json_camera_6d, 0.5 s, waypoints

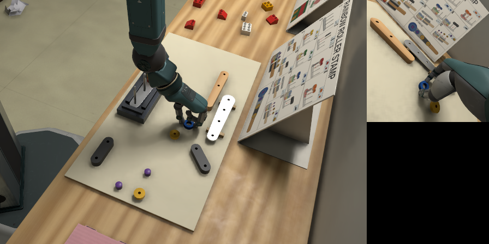R 15 0 954, -10 62 78, 95 28 -10, 11, tips 15 28 124, 16 66 125, 6 44 72. Base. Camera 763, 10 -62 -78
{"arm": {"position": [0.015, 0.000, 0.954], "rotation": [0.283, -0.732, 0.620, 0.954, 0.282, -0.102], "gripper": 0.011, "thumb": [0.015, 0.028, 0.124], "index": [0.016, 0.066, 0.125], "middle": [0.006, 0.044, 0.072]}, "base": [0.000, 0.000, 0.000]}

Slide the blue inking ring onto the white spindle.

{"arm": {"position": [0.007, -0.027, 0.941], "rotation": [0.260, -0.738, 0.623, 0.960, 0.264, -0.088], "gripper": 0.000, "thumb": [0.015, 0.036, 0.122], "index": [0.016, 0.058, 0.123], "middle": [0.006, 0.044, 0.066]}, "base": [0.000, 0.000, 0.000]}
